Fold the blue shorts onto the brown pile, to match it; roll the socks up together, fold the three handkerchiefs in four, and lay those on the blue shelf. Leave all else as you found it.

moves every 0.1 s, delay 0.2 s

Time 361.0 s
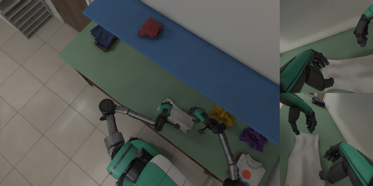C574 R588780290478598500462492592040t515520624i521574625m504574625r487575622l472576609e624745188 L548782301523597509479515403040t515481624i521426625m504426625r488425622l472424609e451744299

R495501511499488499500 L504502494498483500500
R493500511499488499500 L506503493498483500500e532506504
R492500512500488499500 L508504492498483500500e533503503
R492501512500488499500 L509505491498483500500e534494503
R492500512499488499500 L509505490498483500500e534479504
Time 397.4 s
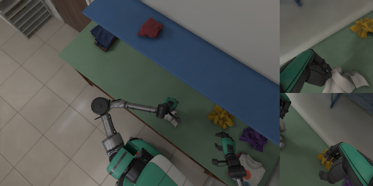C574 R614752250496597522521479595040t515520624i521574625m504574625r487574621l472577609e625728133 L553766303514598489438500422000t517464623i522451625m504455624r487453621l472451609e445717297

L516521521501500501500
L516519521502500501500
L515520520502499502500
L516519521502499502500
L517518521502500501500
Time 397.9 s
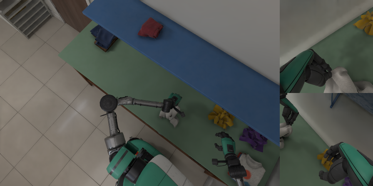C574 R614752249496597522521479595040t515520624i521574625m504574625r487574621l472577609e625727133 L562777313510599491438499422000t517464623i522451625m504455624r487453621l472451609e455718300

L518518521502500501500e523505504
L518517522502500502500e525504503
L518516523502500502500e525504502
L518514523503500501500e525506501
L517515523504500501500e523506500
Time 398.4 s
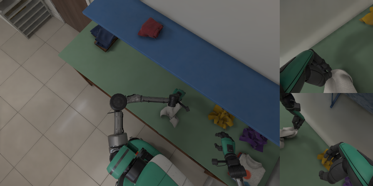C574 R614752250496597522521479595040t515520624i521574625m504574625r487574621l472577609e625728133 L571787325506600493438499421000t517464623i522451625m504455624r488453621l472451609e467721302

L518512523506500501500
L517511521506500501500
L515509518506500500500
L511506514505499500500
L508503510504499500500
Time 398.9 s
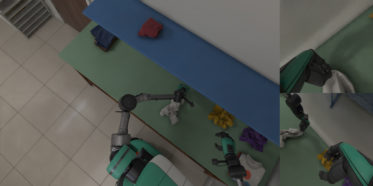C574 R614752250496597522521479595040t515520624i521574625m504574625r487574621l472577609e625727133 L580793336504600501438503422000t517464623i522451625m504455624r487453621l472451609e479724302

L504501505
hold
hold
hold
hold
Lt503465482i497523488m501508495r500499501
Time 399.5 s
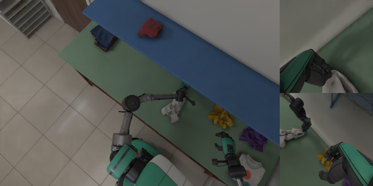C574 R614752250496597522521479595040t515520624i521574625m504574625r487574621l472577609e625727133 L583795340504600505438507421000t517464623i522451625m504455624r488453621l472451609e484726301

Lt501478491i498510495m500497499r499491502l499493501
L500500501t499503500i500489500m500482501r499479502l499481501
Lt498518502i500479501m499471503r500477501l499478500
Lt499522501i500477499m500477500r501486499l501481499
Lt499516501r501492498
L500499499t500505500i500494499m500497499r500495499l501495499
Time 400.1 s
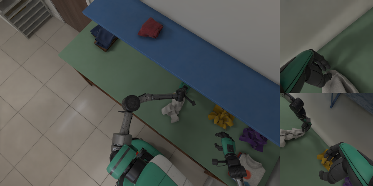C574 R614752250496597522521479595040t515520624i521574625m504574625r487574621l472577609e625727133 L583795340504600505438507421023t515472624i521436626m504432626r487432623l471431610e484726301

Ll501498500
L500499500t500499500r500498500
hold
L501499501
L501499501
L501499501
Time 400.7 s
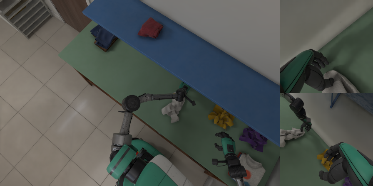C574 R614752250496597522521479595040t515520624i521574625m504574625r487574621l472577609e625727133 L583794340504600505438507421040t515481624i521425625m504426625r487425622l473423609e484726301

hold
L500499501
L500499501
hold
hold
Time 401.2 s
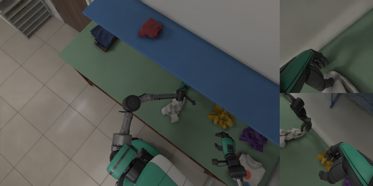C574 R614752250496597522521479595040t515520624i521574625m504574625r487574621l472577609e625727133 L583794341504600505438507421040t515481624i521425625m504426625r487425622l473423609e485726301

R493503504499501500500 L497490500500501499500
R486508508498502499500 L493479500501503499500
R477513513497502499500 L487470500501504499500e481486502
R472515516497502499500 L482469498501505499500e474484501
R471515518497502500500 L475472495500506499500e466485500
R472513518498503500500 L470477492498507499500
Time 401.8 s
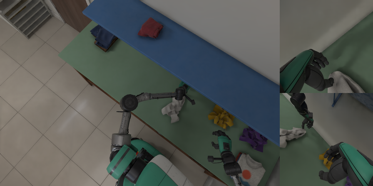C574 R607756253497598519523482596040t515520624i521574625m504574625r487574621l472577609e628727142 L580785341505600506435508424040t515481624i521425625m504426625r487425622l473423609e477722302

R473512518498503501500 L464481487497508499500
R474512518498502501500 L460483483498508499500
R475512518498502500500 L457487480498508500500
R475511517498503500500e500496536 L457490479497508500500
R474511517498503501500e498497537 L457493478497508500500
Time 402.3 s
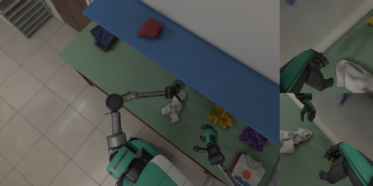C574 R594763263497599515528486595040t515520624i521574625m504574625r487574621l472577609e631727160 L562775335508600504426509433040t515481624i521425625m504426625r487425622l473423609e454719300

R474512517498502501500 L458496478498508500500
R474514517497502501500 L460500478498509500500
R475514517497502500500 L463501478497510500500
R477513515497502500500 L466503479498510501500
R479512513498502501500 L470505481498509501500
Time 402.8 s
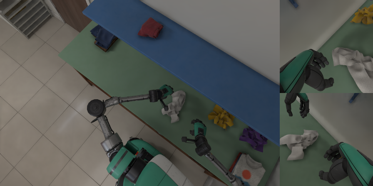C574 R582769271496599511532491594040t515520624i521574625m504574625r487574621l472577609e630727175 L543773325509600500418508443040t515481624i521425625m504426625r487425622l473423609e435723294

R484509510 L477505485498507501500
R489507507 L485504489
R495503503500500500500 L492502494499502501500
hold
hold
